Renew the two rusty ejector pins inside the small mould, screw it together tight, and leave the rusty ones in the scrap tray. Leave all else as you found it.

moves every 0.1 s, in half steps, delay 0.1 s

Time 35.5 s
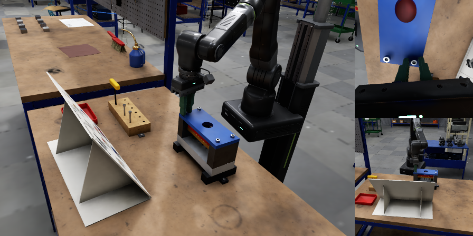C531 R514620458500600500422500438020e575514509

R501500503501622498500
R501500503501622498500
R501498503500624500500
R502498501500622500500
R502498501500622500500
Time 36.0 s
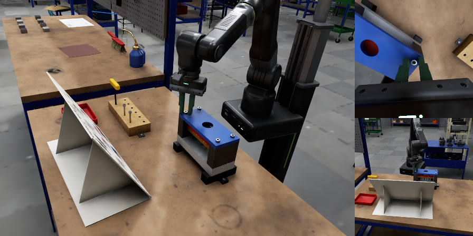C531 R514620458500600500410500544020e575514509

R501500503500622500500
R501498503500622500500
R501498503500622500500
R502498501500622500500
R502500501500622500500
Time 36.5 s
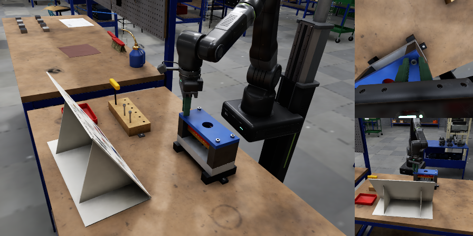C531 R515620458500600500512500599020e575514509

R501500503500622500500
R501498503500622500500
R501498503500622500500
R502498501500622500500
R501500503500614500489
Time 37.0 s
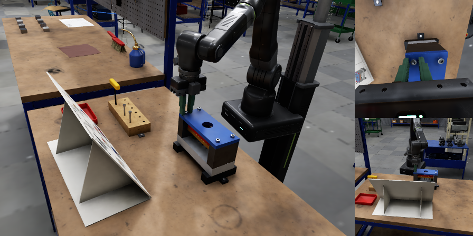C531 R515620458500600500590500543020e575514509

R501498503500574500500
hold
R502498501
hold
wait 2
R502500501500500500490
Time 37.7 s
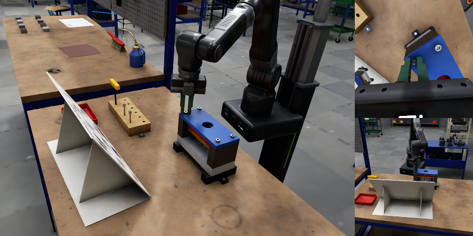C531 R514620458500600500600500501012e575514509

hold
hold
R502498501499450502500
R502498501497400501500
R502498501498380499500
R504498502500378500500
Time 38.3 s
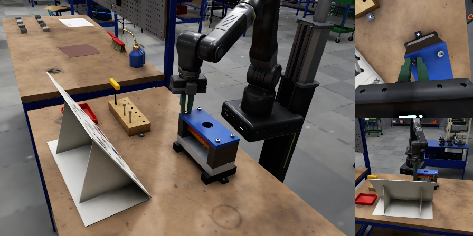C531 R514620458500600500594500535012e575514509

R504498502500378500500
R504498502500378500500
R504498502500378500500
R504498502500378500500
R504498502501378498500
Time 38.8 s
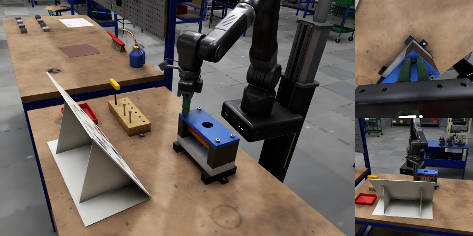C531 R514620458500600500509500600012e576514509

R504498502501378498500
R504498502500378500500
R504498502500378500500
R504498502500378500500
R504498502500378500500
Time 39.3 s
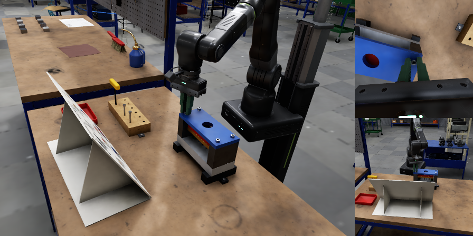C531 R514620458500600500414500552012e576514509

R504498502500378500500
R504498502500378500500
R504498502500378500500
R504498502500378500500
R504498502500376500500
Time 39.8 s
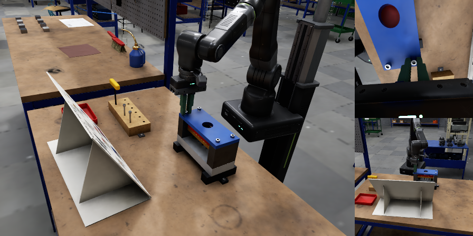C531 R514620458500600500423500436012e576514509

R502498501500376500500
R502498501500378500500
R502498501500386500510
R502498501500428500507
R502498501500474500500
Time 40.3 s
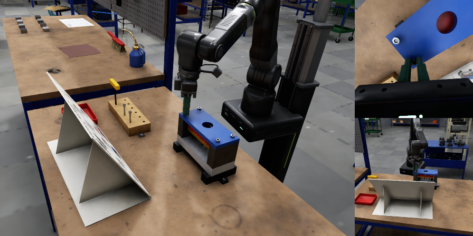C531 R514620458500600500511500401012e576514509

hold
R501500503500508500500
R501500503500550500500
R501500503500596500500
R501498503500618500500
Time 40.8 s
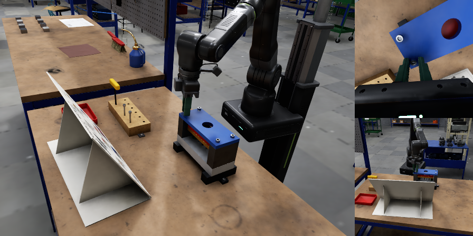C531 R515620458500600500509500400019e576514509

R501498503500622500500
R501498503500622500500
R501498503500622500500
R502498501500622500500
R502500501500622500500
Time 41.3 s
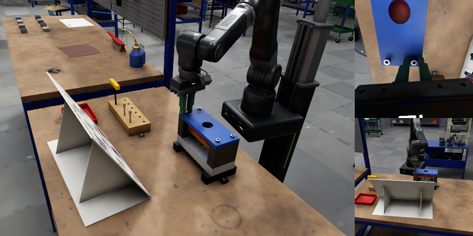C531 R514620458500600500415500447019e575514509

R501500503500622500500
R501498503500622500500
R501498503500622500500
R502498501500622500500
R501500503500622500500
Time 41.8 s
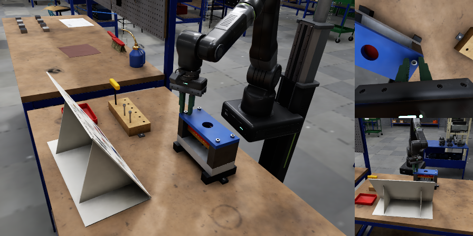C531 R514620458500600500416500554019e575514509

R501500503500622500500
R501498503500622500500
R502498501500622500500
R502498501500622500500
R501500503500622500500
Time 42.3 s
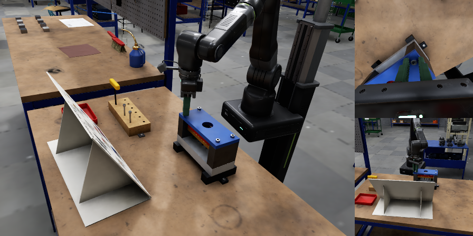C531 R514620458500600500512500599019e575514509

R501498503500622500500
R501498503500622500500
R502498501500622500500
R502500501500614500489
R501500503500572500500
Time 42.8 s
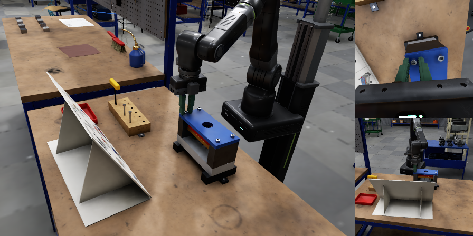C531 R515620458501600500595499532019e575514509

R501498503499528502500
hold
R502498501500500500500
hold
hold
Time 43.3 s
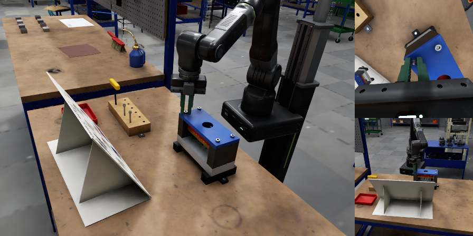C531 R514620458500600500600500500012e575514509

hold
hold
R503498504500450500500
R503498504500400500500
R503498504500380500500
R504498502500378500500
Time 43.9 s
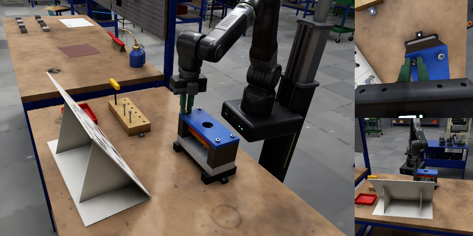C531 R514620458500600500589500545012e575514509

R502498501500378500500
R502498501500378500500
R502498501500378500500
R502498501500378500500
R502498501500378500500
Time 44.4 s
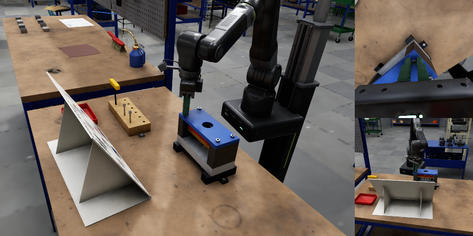C531 R514620458500600500498500600012e576514509

R502498501500378500500
R502498501500378500500
R502498501500378500500
R502498501500378500500
R502498501500378500500
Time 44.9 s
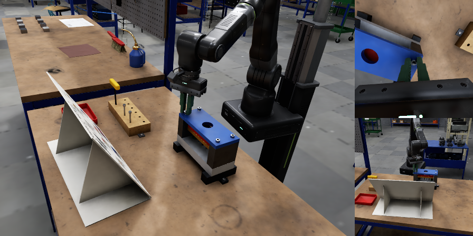C531 R514620458500600500405500531012e576514509

R502498501500378500500
R502498501500378500500
R502498501500378500500
R504498502500378500500
R504498502500376500500
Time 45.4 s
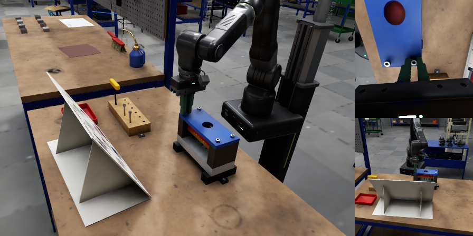C531 R514620458500600500423500436012e575514509

R504498502498376499500
R504498502498378499500
R504498502500386500510
R504498502500428500507
R504498502500474500500
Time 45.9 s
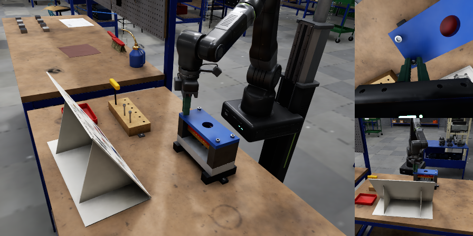C531 R514620458500600500518500402012e576514509

hold
hold
hold
R499500502500508500500
R499500502500550500500
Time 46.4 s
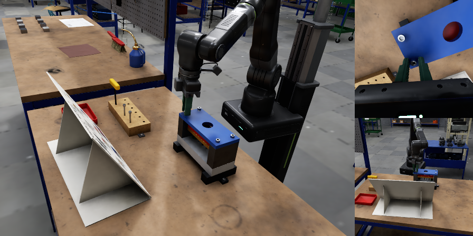C531 R515620458500600500522500403019e576514509

R501498503500594500500
R501498503500618500500
R501498503500622500500
R501500503500622500500
R502498501500622500500
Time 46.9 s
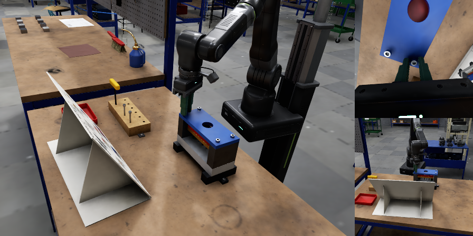C531 R515620458500600500437500422019e575514509

R502498501500622500500
R501498503500622500500
R501500503500622500500
R501500503500622500500
R502498501500622500500
